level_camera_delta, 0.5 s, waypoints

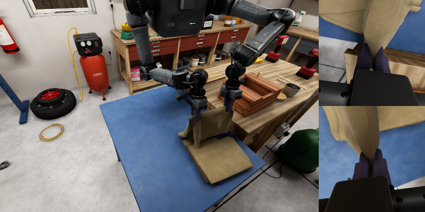R 199 527 510, 8 98 -20, 39 -22 -90, 10. L 390 527 591, 9 98 -20, -38 22 90, 9. Base. Camera 747, 3 66 75, 100 -4 0

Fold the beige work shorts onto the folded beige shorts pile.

R513512473502503500496 L512512472504503501496 B500500500
